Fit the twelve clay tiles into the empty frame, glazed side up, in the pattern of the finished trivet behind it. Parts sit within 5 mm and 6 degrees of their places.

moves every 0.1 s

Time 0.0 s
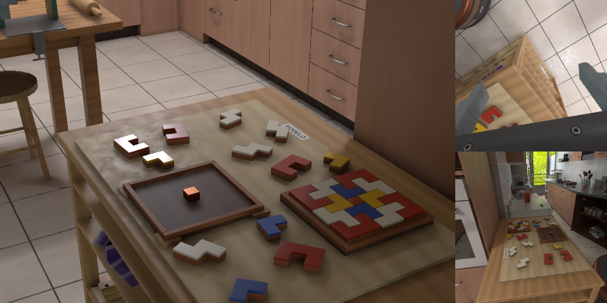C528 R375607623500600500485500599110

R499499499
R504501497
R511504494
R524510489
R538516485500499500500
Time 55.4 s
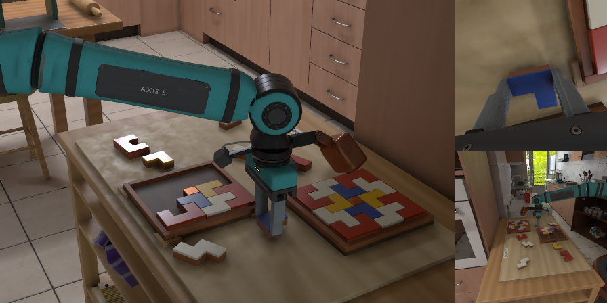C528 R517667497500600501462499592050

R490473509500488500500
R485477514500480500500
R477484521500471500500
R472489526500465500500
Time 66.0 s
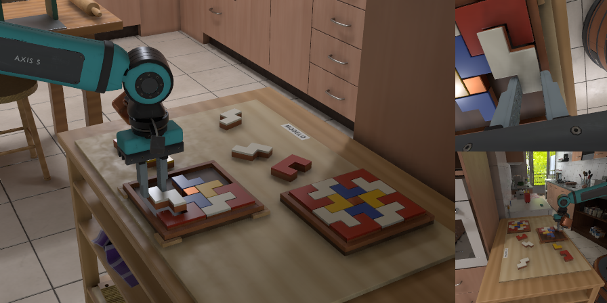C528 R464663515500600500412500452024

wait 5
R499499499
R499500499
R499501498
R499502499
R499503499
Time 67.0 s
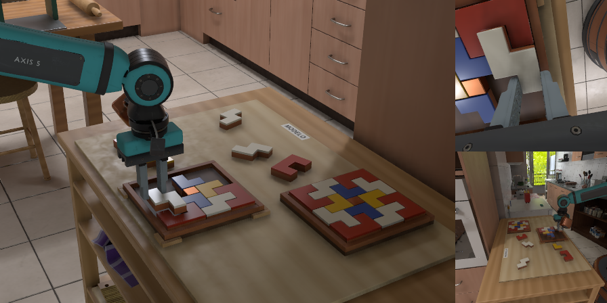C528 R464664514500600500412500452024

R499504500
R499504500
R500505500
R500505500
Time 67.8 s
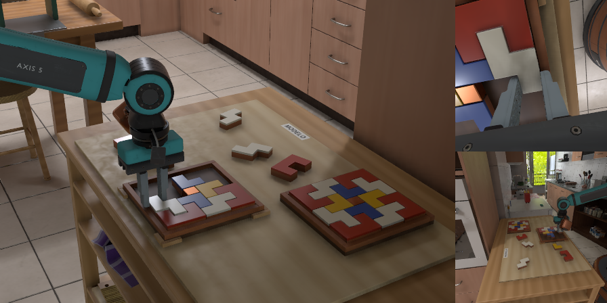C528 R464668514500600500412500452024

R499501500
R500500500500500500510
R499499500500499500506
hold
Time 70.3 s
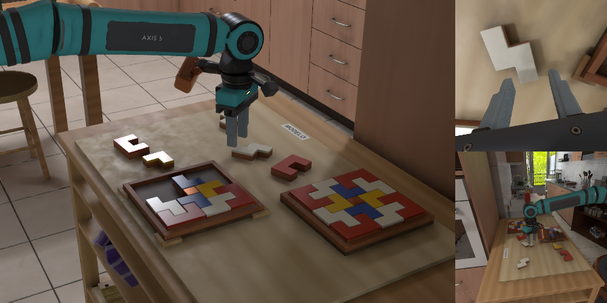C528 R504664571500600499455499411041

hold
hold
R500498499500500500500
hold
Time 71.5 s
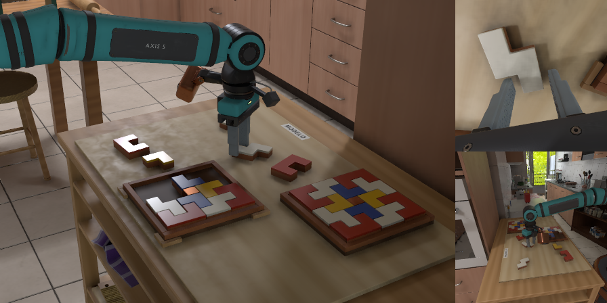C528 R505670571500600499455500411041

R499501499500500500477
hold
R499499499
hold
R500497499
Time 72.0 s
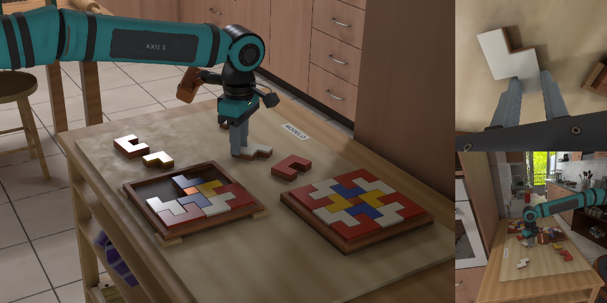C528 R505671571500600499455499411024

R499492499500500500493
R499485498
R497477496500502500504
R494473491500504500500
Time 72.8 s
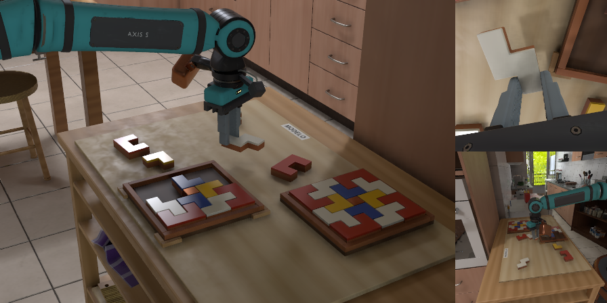C528 R498660560500600500437500422024

R465501446500530500500
R469506451500528500500
R476508463500523500500
R482507473500517500500
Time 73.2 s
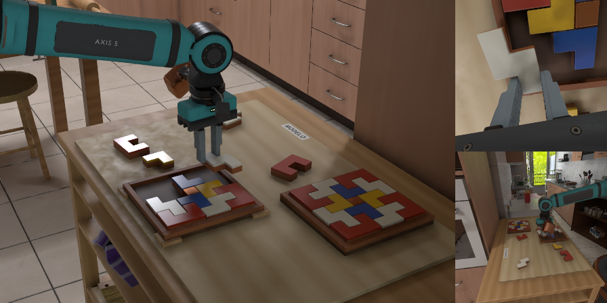C528 R488662544500600500416500446024

R489504484500510500500
R493503490500505500500
R497500495500502500500
hold
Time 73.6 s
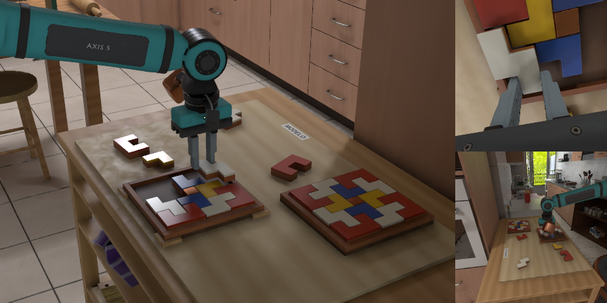C528 R486663541500600500412500452024

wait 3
R499499500
R499500500
R499501500
R499502500
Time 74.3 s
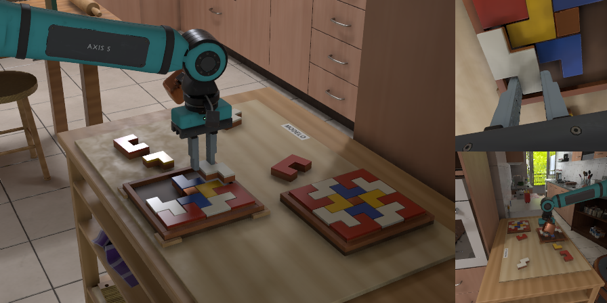C528 R486664541500600500412500452024

R499503499
R499504499
R499505499
R499505499
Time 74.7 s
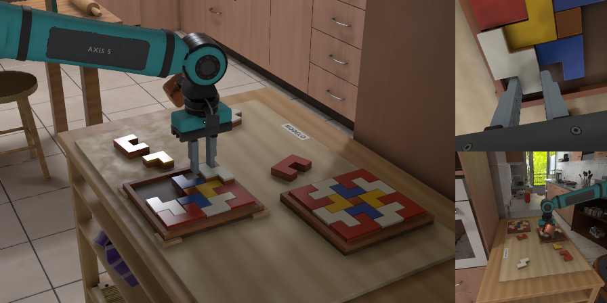C528 R486666541500600500412500452024

R500505500
R500504500
R500504500
R499503499
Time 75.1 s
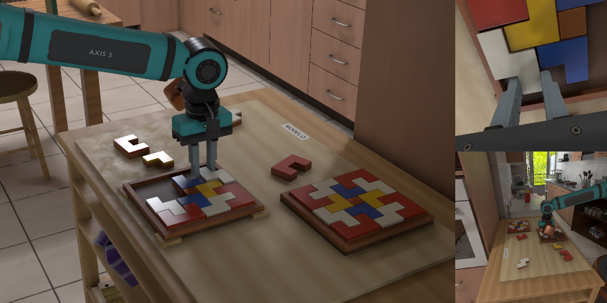C528 R486668542500600500412500452024

R499502499
R499501499500500500510
R499500499500500500506
hold
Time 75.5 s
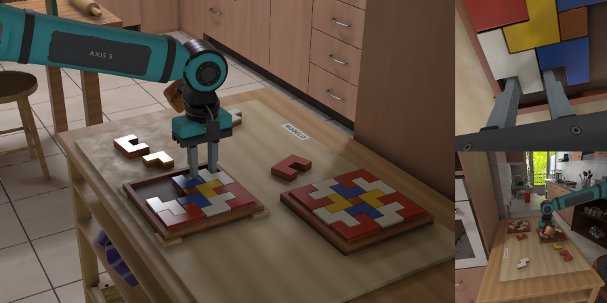C528 R486669541500600500412500452030

hold
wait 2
R499493500
R499486500
R502479501
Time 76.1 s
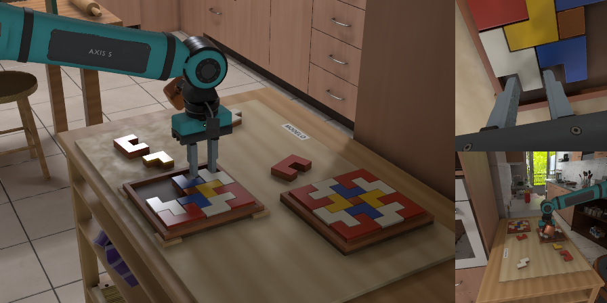C528 R486666541500600500412500452030

R508476502500498500540
R519481505500495500540
R531488509500492500540
R546495514500489500531
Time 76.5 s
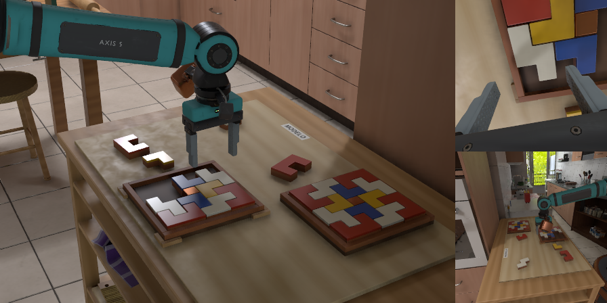C528 R493661544500600500415500447091

R557498518500487500500
R564500520500485500500
R565501520500485500500
R559504518500486499500
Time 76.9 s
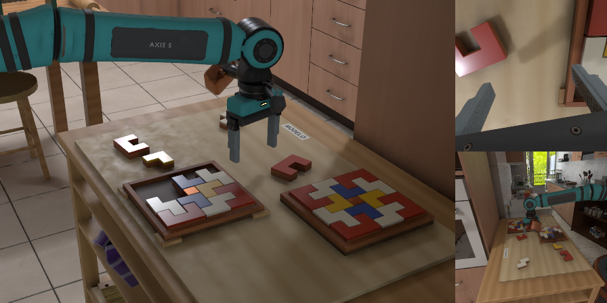C528 R515661551499600500426499433093

R551507516500487499500
R538508512500489499500
R527507509500492499500
R516504505
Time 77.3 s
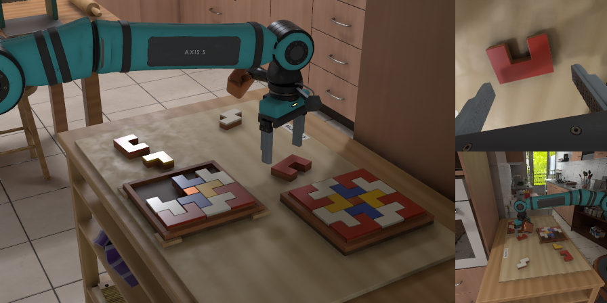C528 R528664555500600500434500425093

R508502502500498500500
R504500500500499500500
hold
hold
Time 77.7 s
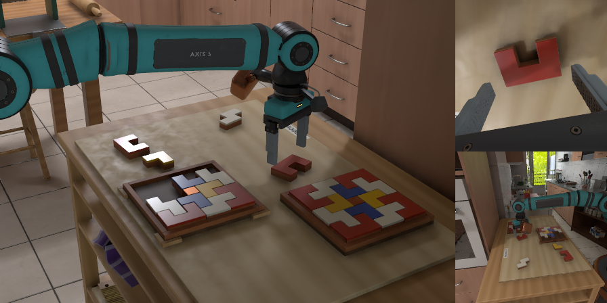C528 R530664555500600500435499424093

hold
R499504499
R499509499
R499513499
R499513499
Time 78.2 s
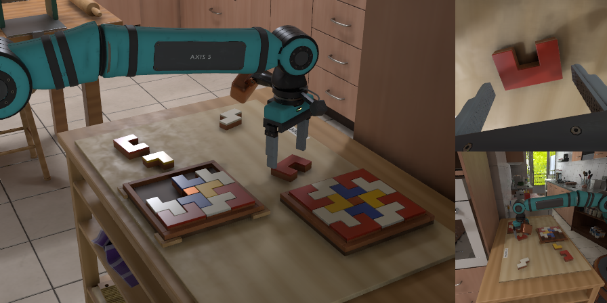C528 R530667555500600499435499424093

R499510499
R499507499
hold
R499501499500500500477
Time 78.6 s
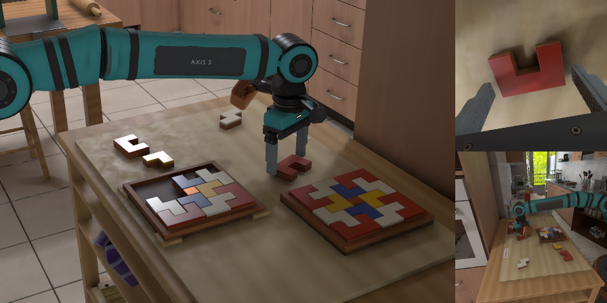C528 R530670555500600499435499424093

hold
hold
hold
R499498499
R499492499500500500492
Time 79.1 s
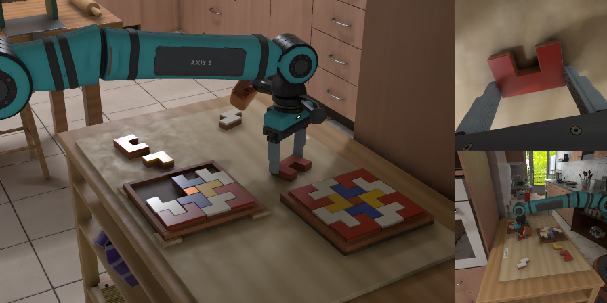C528 R530671555500600499435499424077

R499486499
R496477498
R490473497500502500500
R478472495500505499500
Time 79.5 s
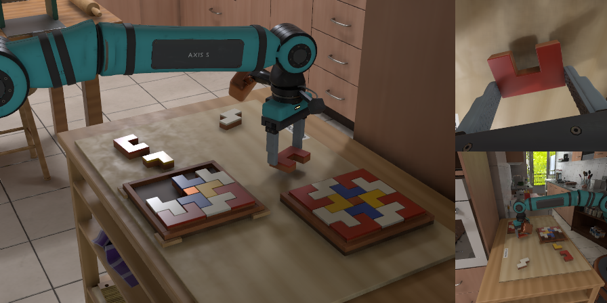C528 R528664555500600499434499424077

R465476494500508499500
R449483491500511500500
R437489489501513500500
R430495487501515500500
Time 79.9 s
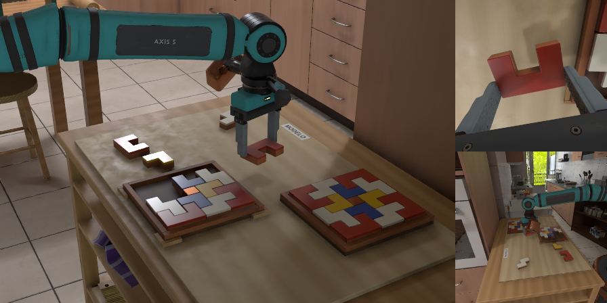C528 R511659552500600500425500434077

R428499486500515500500
R435504488500514501500
R444508490500513501500
R458509492500510501500
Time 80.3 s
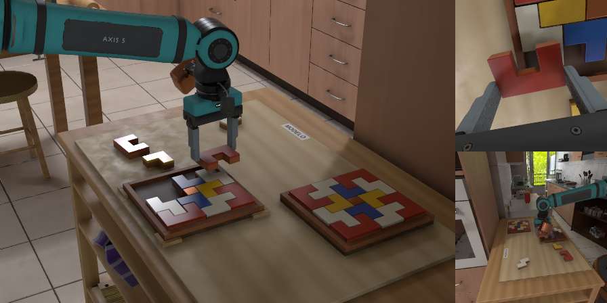C528 R490661548500600500415500447077

R469507494500508500500
R481504496
R489502497500503500500
R495500498
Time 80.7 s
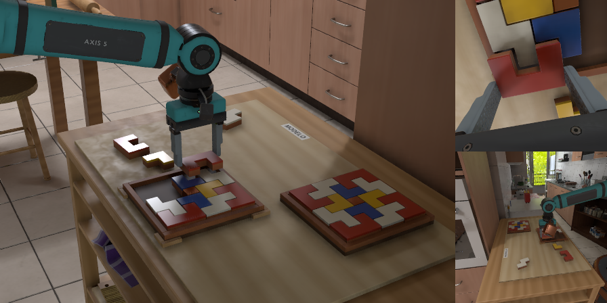C528 R483663547500600499412500452077

hold
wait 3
R499499500
R499501500
R499502500
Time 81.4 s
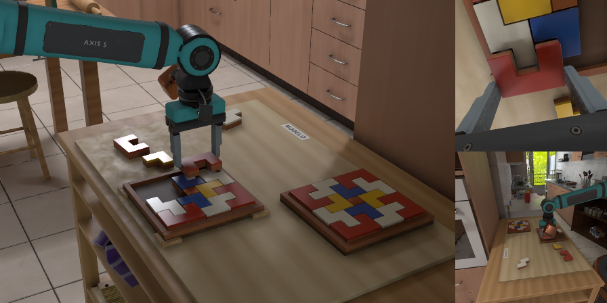C528 R483664547500600499412499452077

R499503500
R499504499
R499504499
R499505499
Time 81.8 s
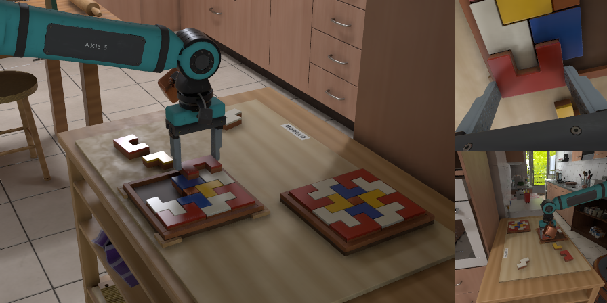C528 R483665547500600499412499452077

R499505499
R499505499
R499505499
R499504500
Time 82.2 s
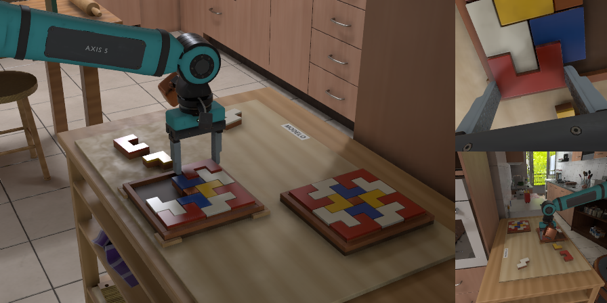C528 R483668547500600499412499452077

R499503500
hold
R499500499501500500510
R499499499501500500505
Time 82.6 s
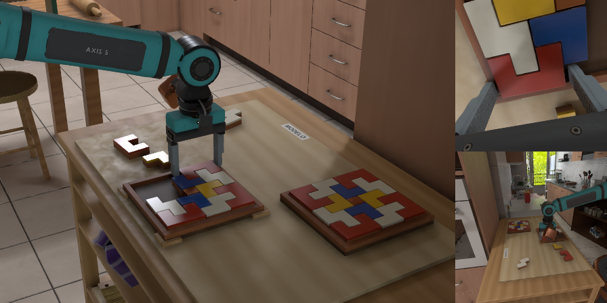C528 R483669547500600500412500452087

hold
hold
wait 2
R499493499
R500487500
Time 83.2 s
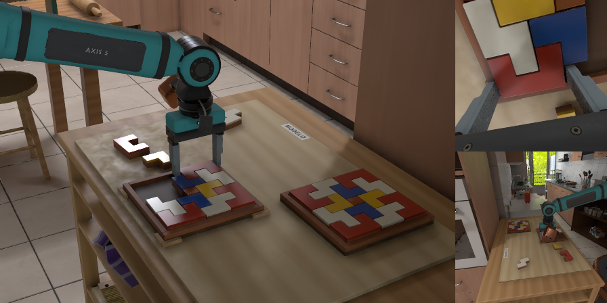C528 R483668547500600500412500452082

R501479504500502500500
R502477510500506500486
R506481523500514500500
R509488537500522500500
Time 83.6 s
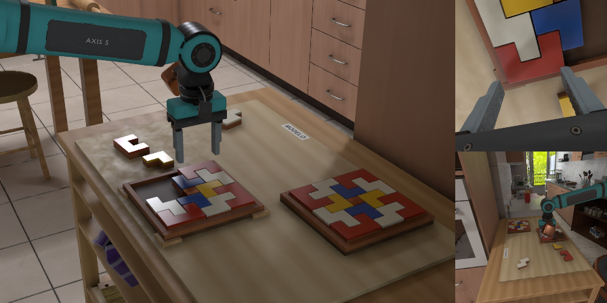C528 R484662550500600500409500458068

R515494556500531500500
R518498569500538500500
R521499578500542500500
R521499580500543499500
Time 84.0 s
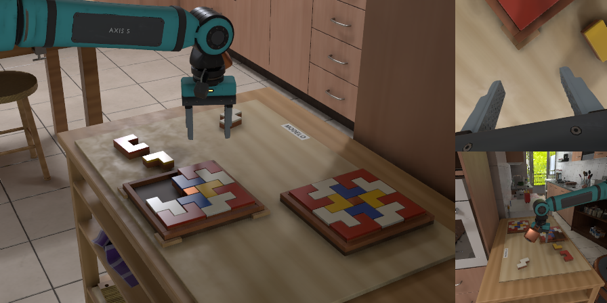C528 R490661571499600500400499498068

R521499581500544499500
R521500579500543499500
R519504572501541500500
R516507562501537500500
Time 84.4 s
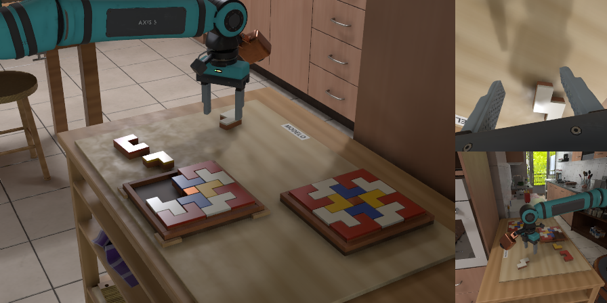C528 R497661599499600499412500547068

R512508546501530499500
R508506533500522499500
R505504519500513499500
R502502511501507500500
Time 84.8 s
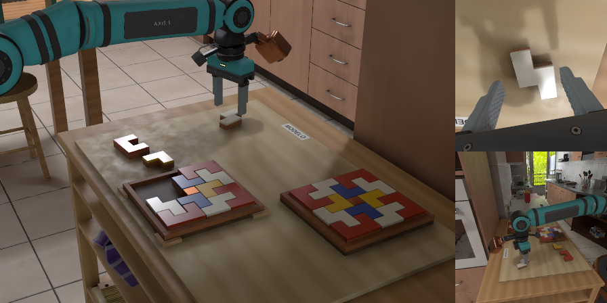C528 R501664612500600499430500571068

hold
R500499501
hold
hold
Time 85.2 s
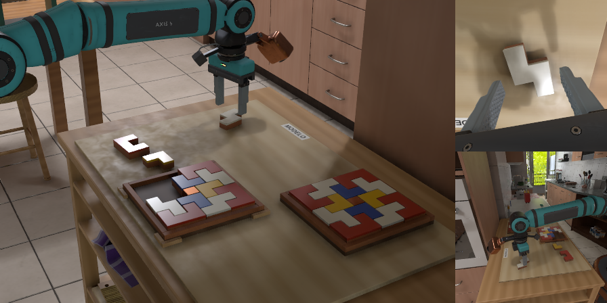C528 R501665614499600500431499573068

R499504499
R499509498
R499513498500499500500
R499513499
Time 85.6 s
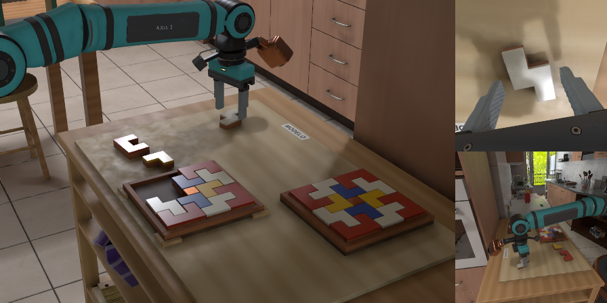C528 R501668614499600500431499572068

R499510499
R499507499
hold
R499500499500500500477
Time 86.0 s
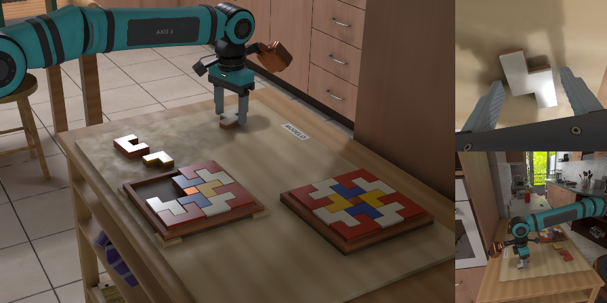C528 R501671614499600500431499572068

hold
hold
hold
R500498499
R500492499500500500492
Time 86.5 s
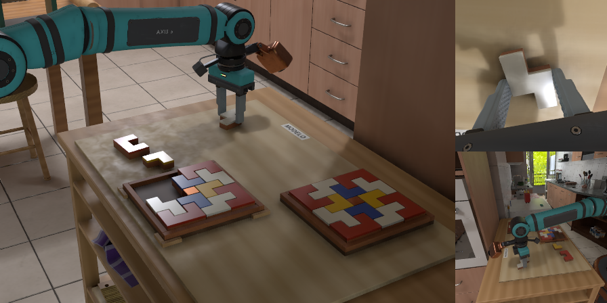C528 R501671614499600500431499572051

R499485498
R497477495
R495473490500501499500
R491473480500502499500
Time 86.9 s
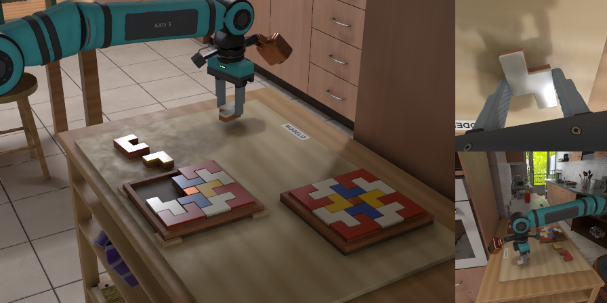C528 R500664612500600500431500573051

R486477468500503500500
R479482452500504500500
R474489440500506500500
R471493433500506500500
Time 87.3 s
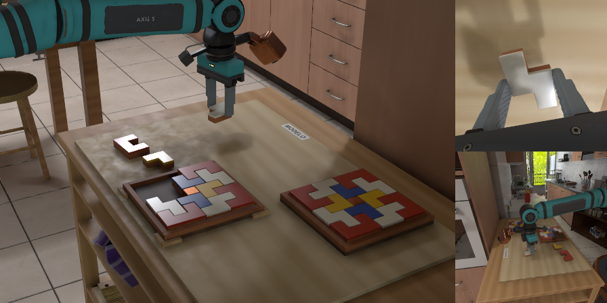C528 R494659596500600500435500576051

R470496431500506500500
R470498432500506500500
R470498431500506500500
R470498431499507500500
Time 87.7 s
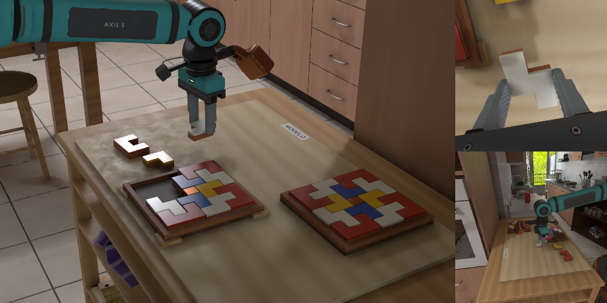C528 R484659573500600501441499581051

R470498431499506500500
R471500432499506500500
R471502433500506500500
R473505438500506500500
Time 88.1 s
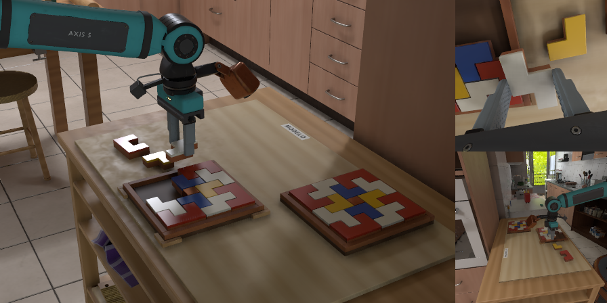C528 R474660550500600501447499585051

R477507447500505500500
R482508459499504500500
R487507471499503500500
R492505482
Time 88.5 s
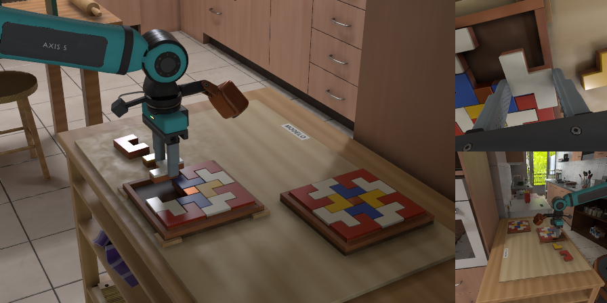C528 R468663536500600500451500587051

R495502490500501500500
hold
hold
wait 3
R499500499
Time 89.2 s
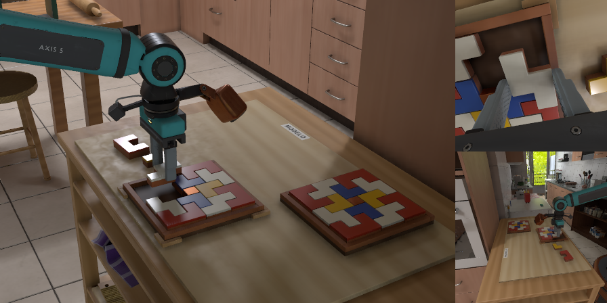C528 R468663535500600500452500588051

R499501499
R499503499
R500504500
R500504500
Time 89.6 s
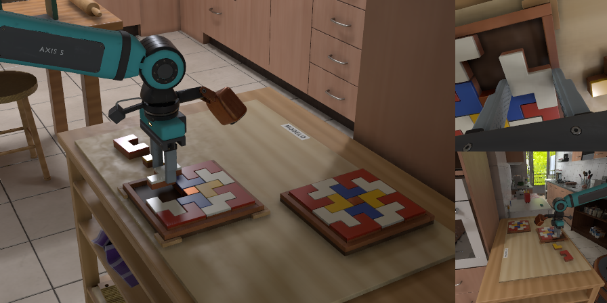C528 R468665535500600500452500588051

R499504500
R499504499
R499505499
R499505499
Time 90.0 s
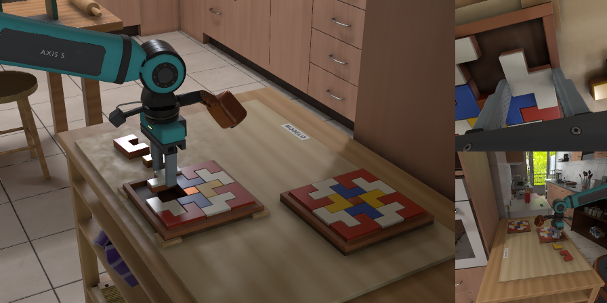C528 R468667535500600500452500588051

R499505500
R499504500
hold
R499501499500500500510
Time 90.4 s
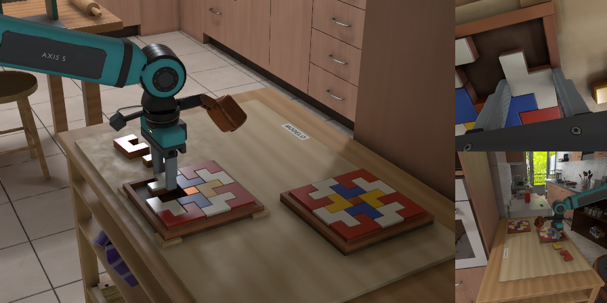C528 R468669535500600500452500588051

R499499499500500500506
R499499499
hold
hold
hold
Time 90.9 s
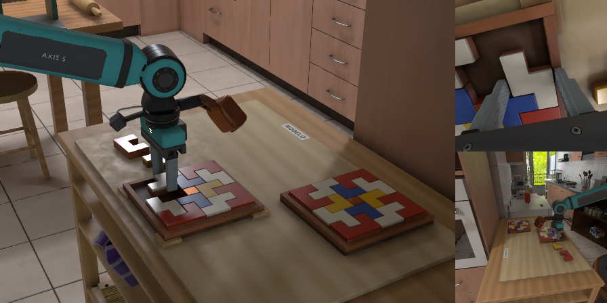C528 R468669535500600500452500588057

R499493500
R499487500
R498479503
R495477508500500500537
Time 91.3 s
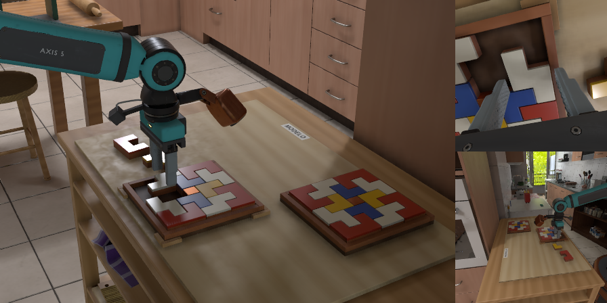C528 R467664535500600500452500588057

R491481520500499500500
R485488532500498500500
R479495548500496500500
R473497560500496500500
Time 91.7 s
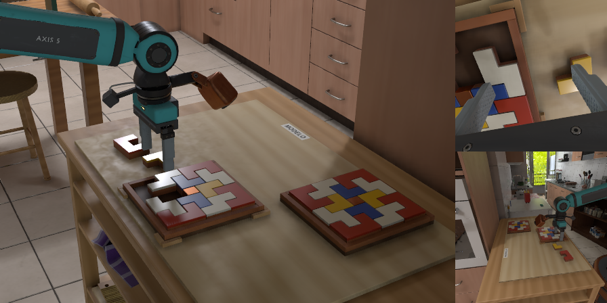C528 R462661547500600500449500586094

R470499568500496500500
R470500568501496500500
R472504562501496500500
R476507553501496500500
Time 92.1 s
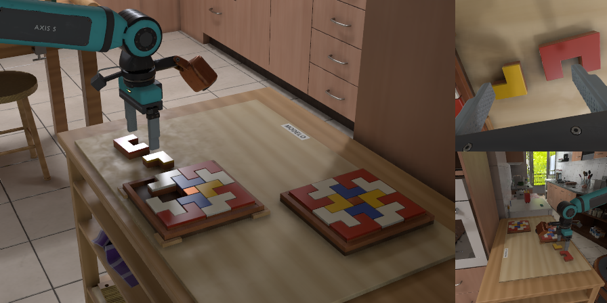C528 R453662569500600499445500584094

R481508541
R487507529501498500500
R492504517
R495502509
